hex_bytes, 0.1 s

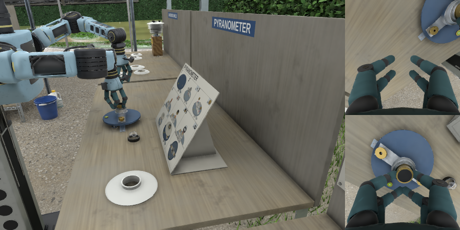R -268 412 1049, 5 100 -1, 74 -5 -67, 24, tips 19 -16 127, 19 24 131, -19 5 125, -19 -4 125. L -271 347 1246, 0 100 0, -55 0 -84, 30, tips 19 24 131, 19 -23 131, -19 -23 131, -19 23 131. Base. Camera 498, -1 41 91, 100 3 0

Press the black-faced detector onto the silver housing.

7F97FF809800800800EAF8008008008007FD7ED8007F97ED8008077F37FE8067FD800800800B9F800800800800800800800800800800800800800800800
